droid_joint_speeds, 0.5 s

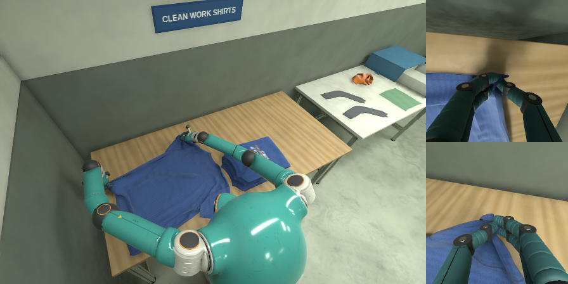R joints 69 16 -39 49 27 -40 115, 758 -25 81, 77 27 -58, 33 -94 0, 0, tips 0 -5 146, 12 1 147, -12 6 147. L joints 78 62 -76 45 -82 67 -1, 619 484 75, 20 0 -98, 98 1 20, 0, tips 0 7 146, 12 -4 148, -12 -5 147. Torso joints 476. Base. Camera -116 265 1099, 55 -34 -76, -48 -88 4

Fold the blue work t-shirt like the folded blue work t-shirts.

[-0.07, 0.10, -0.04, 0.31, -0.08, -0.18, 0.17, 1.00, 0.000, 0.000, 0.000, 0.000, 0.000, 0.000, 0.000, 0.000, 0.000, -0.03, 0.11, 0.00, 0.20, -0.02, -0.07, 0.09, 1.00, 0.000, 0.000, 0.000, 0.000, 0.000, 0.000, 0.000, 0.000, 0.000, 0.000, 0.000, 0.000, 0.000]
